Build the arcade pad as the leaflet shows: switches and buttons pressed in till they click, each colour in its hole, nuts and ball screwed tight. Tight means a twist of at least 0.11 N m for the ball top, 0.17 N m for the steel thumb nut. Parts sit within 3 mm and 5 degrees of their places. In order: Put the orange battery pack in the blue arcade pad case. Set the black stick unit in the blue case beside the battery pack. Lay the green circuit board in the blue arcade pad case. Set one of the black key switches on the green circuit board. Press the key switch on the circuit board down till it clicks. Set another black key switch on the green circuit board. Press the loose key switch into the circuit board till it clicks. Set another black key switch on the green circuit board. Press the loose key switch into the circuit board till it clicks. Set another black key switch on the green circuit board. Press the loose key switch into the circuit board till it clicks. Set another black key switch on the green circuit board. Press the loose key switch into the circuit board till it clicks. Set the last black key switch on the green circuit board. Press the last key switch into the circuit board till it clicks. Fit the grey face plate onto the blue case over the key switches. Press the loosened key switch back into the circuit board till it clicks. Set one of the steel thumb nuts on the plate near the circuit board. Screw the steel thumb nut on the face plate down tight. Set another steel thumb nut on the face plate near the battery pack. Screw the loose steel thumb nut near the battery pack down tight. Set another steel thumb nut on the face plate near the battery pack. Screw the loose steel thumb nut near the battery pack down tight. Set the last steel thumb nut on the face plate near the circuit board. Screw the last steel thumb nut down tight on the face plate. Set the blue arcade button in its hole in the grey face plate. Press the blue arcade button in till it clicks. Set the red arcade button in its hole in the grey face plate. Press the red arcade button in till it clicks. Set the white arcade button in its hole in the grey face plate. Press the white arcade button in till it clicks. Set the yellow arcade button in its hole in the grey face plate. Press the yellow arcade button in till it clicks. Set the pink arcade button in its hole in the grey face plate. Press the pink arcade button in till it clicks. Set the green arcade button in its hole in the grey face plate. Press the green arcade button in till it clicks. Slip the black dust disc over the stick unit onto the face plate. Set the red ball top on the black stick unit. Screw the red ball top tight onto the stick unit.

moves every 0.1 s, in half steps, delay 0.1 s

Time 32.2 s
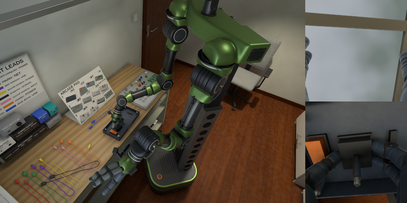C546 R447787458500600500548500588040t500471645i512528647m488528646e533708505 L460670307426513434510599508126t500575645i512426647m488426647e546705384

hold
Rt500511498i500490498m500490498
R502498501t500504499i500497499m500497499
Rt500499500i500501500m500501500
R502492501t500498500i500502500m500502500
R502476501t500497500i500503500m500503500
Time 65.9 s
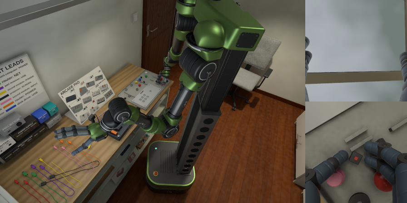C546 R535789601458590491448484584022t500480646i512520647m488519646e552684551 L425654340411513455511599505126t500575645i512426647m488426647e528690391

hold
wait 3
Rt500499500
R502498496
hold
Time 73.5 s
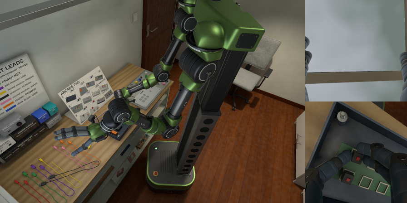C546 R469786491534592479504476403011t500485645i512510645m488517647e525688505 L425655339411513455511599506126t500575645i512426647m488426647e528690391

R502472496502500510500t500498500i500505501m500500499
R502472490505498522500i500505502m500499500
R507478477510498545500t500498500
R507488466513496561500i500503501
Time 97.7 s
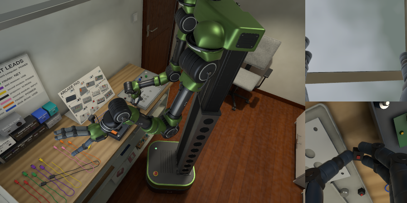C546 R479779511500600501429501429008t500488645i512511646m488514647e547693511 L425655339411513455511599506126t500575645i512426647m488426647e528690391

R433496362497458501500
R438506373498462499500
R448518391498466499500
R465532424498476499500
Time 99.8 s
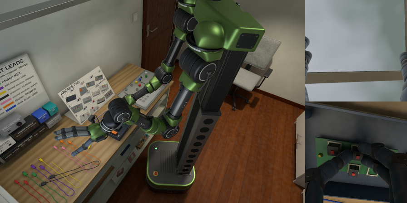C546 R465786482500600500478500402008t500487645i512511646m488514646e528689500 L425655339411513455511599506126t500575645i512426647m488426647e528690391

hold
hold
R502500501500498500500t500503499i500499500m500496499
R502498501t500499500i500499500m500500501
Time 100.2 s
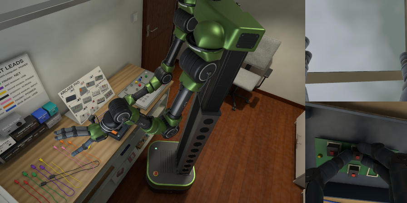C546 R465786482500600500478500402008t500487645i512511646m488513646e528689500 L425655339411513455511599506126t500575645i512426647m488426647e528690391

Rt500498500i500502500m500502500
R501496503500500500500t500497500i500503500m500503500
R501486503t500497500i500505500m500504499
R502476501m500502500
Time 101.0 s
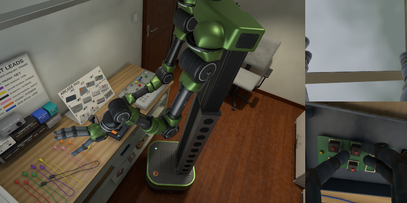C546 R465782482500600498479499402018t500482645i512516646m488517647e531690501 L425655339411513455511599506126t500575645i512426647m488426647e528690391

R495498478478500505500
R498506486
R500518496
R503526499
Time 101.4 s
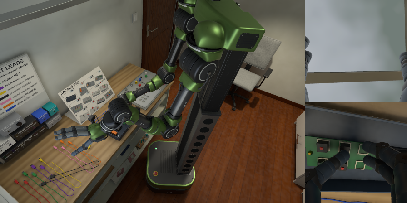C546 R463781478497599488479487403019t500482645i512518647m488517647e533690503 L425655339411513455511599506126t500575645i512426647m488426647e528690391

R502532501
R502538501t500497501
R503538499t500495503
R504528502
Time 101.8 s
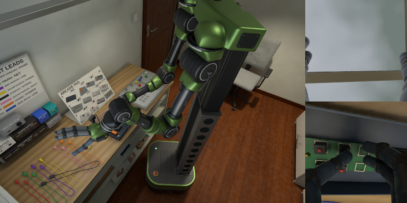C546 R463784478497599487479487403013t500487643i512518647m488517647e531690502 L426654339411513455511599506126t500575645i512426647m488426647e528690391

R507502503t500488506
R508480506t500485506
R508466506t500483506
R509458509t500483505
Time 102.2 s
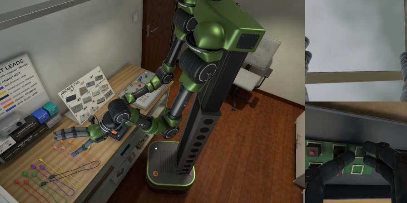C546 R463785476497599487479486403011t500489643i512518647m488517647e531690502 L425655339411513455511599506126t500575645i512426647m488426647e528690391

R506460505t500486503
R505464504t500495501
R502474501t500505498
Rt500508498
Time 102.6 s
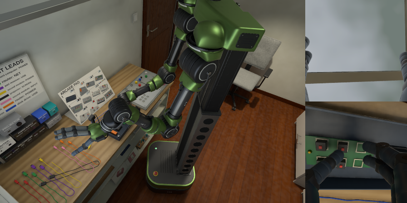C546 R464779478497599487479486403028t500473648i512518647m488517647e534691503 L425654340411513455511599506126t500575645i512426647m488426647e528690391

Rt500507498
hold
hold
hold
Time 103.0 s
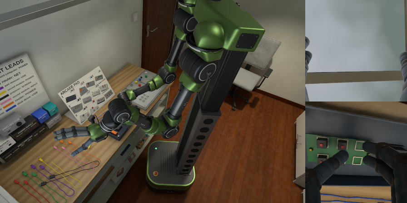C546 R463777477497599487479486403020t500481646i512518647m488517647e535691504 L425655339411513455511599506126t500575645i512426647m488426647e528690391

hold
hold
R501500503
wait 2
R498498523500492504500t500498500i500502500m500502500
R495496548500480509500
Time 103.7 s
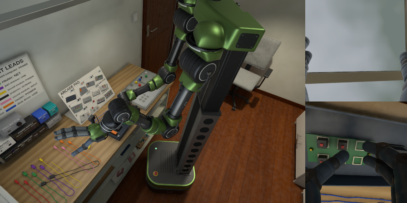C546 R463777477497599487479486403019t500481646i512518647m488517647e535691504 L425655339411513455511599506126t500575645i512426647m488426647e528690391

R489494583498466514500
R486492613497454521500
R482492635497444525500
R480490650496438527500
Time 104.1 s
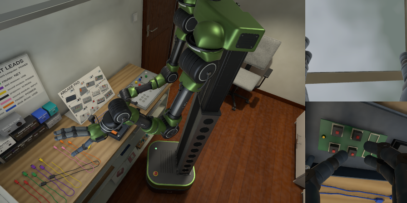C546 R461776487493599485494484401023t500479646i512519647m488519647e541692508 L425655339411513455511599506126t500575645i512426647m488426647e528690391

R479490656495434529500
R477490660493434530500
R478490658491434529500
R476492657489436528500
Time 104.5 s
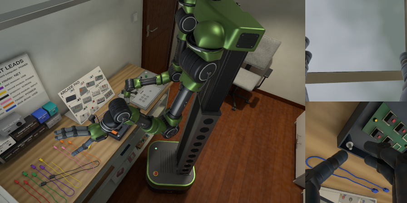C546 R457775511487596476530481406023t500479646i512520647m488519647e553693512 L425655339411513455511599506126t500575645i512426647m488426647e528690391

R477496651490440526500
R478506640492446525500
R483520607494460522500
R492534569498476514500
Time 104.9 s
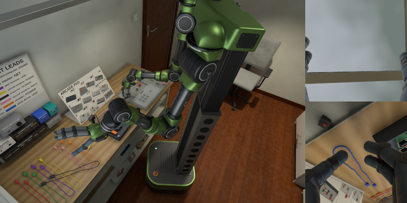C546 R454775533484592464562481424023t500479646i512520647m488519647e551693513 L425655339411513455511599506126t500575645i512426647m488426647e528690391

R497532534
hold
R503508504
hold
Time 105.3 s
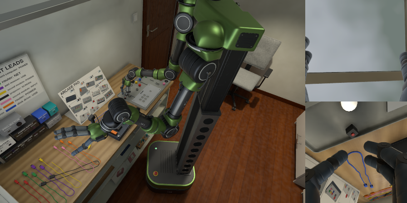C546 R452779542483590461570484431023t500479646i512520647m488519647e546693516 L425655340411513455511599506126t500575645i512426647m488426647e528690391

R502500501
hold
R502502501
R503518499
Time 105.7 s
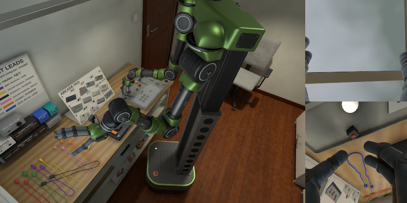C546 R452780542483591461570484431023t500479646i512520647m488519647e546693516 L425655339411513455511599506126t500575645i512426647m488426647e528690391

R504536497
R504550495
R504554497
R503540499
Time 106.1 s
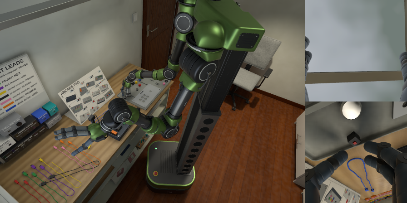C546 R452785541483591461570484431023t500479646i512520647m488519647e544692517 L425655339411513455511599506126t500575645i512426647m488426647e528690391

R502522501
hold
hold
hold
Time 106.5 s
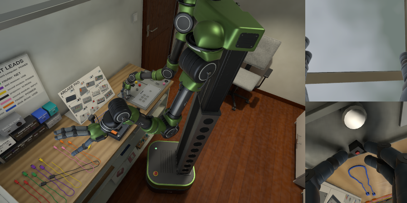C546 R452789542483591461570484431023t500479646i512520647m488519647e541692518 L425655340411513455511599506126t500575645i512426647m488426647e528690391

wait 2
R503500499
R504502497
hold
Rt500501500
hold
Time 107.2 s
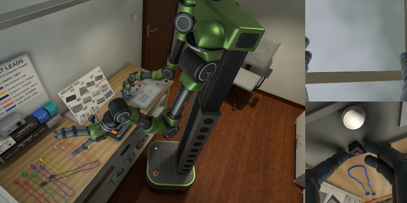C546 R452789541482591462570484431023t500479645i512520647m488519647e542692518 L425655339411513455511599506126t500575645i512426647m488426647e528690391

hold
Rt500505500i500494500m500495500
hold
Rt500505500i500494500m500495500
Rt500505500i500494499m500495500
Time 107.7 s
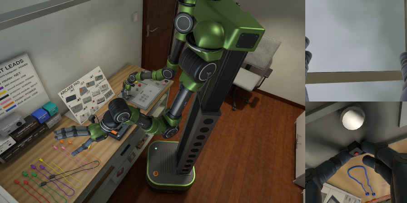C546 R452789541483591462570484431014t500484645i512515647m488515647e542692518 L425655339411513455511599506126t500575645i512426647m488426647e528690391

Rt500501500i500498499m500499500
R502500501t500503499i500496498m500498499
Rt500505497i500494497m500497498
Ri500494498
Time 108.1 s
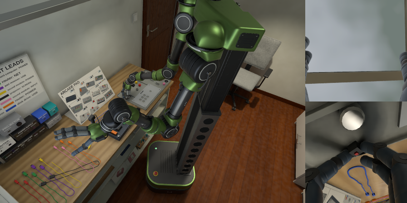C546 R453790541483591462570484431011t500486645i512514647m488512646e542692518 L425655339411513455511599506126t500575645i512426647m488426647e528690391

R500488500t500503499m500498500
R501466498t500501500i500495499m500500501
R501442483
R502424454m500501500
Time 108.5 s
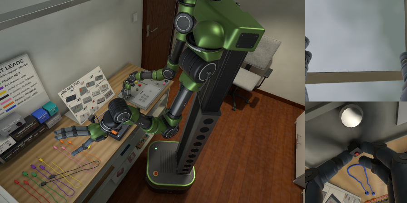C546 R453788541483591461570484431009t500486645i512514647m488510646e542692517 L425655340411513455511599506126t500575645i512426647m488426647e528690391

R501424419500502500500
R500442383
R499462358500504500500t500503499m500499500
R498478344499504502500t500504499
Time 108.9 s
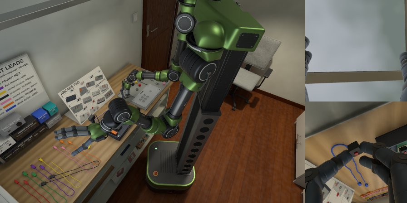C546 R453777528483591462570484430009t500486645i512513647m488511646e551693513 L425654339411513455511599506126t500575645i512426647m488426647e528690391

R498484340499506502500i500495498
R499486338t500505498i500494498m500498499
R498488340499506502500i500493498
R499492343
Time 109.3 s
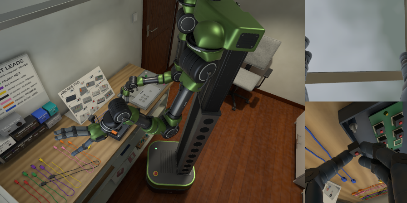C546 R452774506482591463568485428008t500487645i512513647m488510646e556693512 L425655339411513455511599506126t500575645i512426647m488426647e528690391

R498506360497504501500
R499532389497504501500
R500554425
R502562459
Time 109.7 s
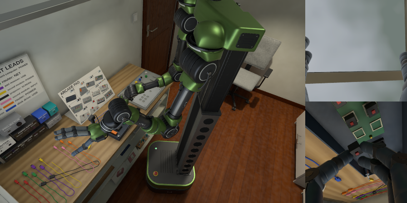C546 R452776482480591464566485426007t500487644i512514647m488509645e554693512 L425655339411513455511599506126t500575645i512426647m488426647e528690391

R502552481
R503534495
Rt500502500i500494498m500501501
Rt500501500i500495498m500502501
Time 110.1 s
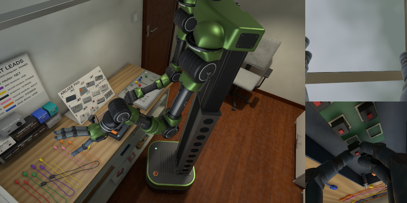C546 R452784478480591463566485426007t500487644i512514647m488509645e549693511 L425655339411513455511599506126t500575645i512426647m488426647e528690391

hold
hold
hold
hold
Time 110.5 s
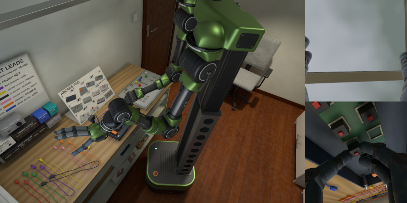C546 R452784478480591463566485426009t500486645i512513647m488511646e548693511 L425655339411513455511599506126t500575645i512426647m488426647e528690391

R501498503
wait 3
R499500502499500493500
R499500502497500488500
R497502501
R499506502
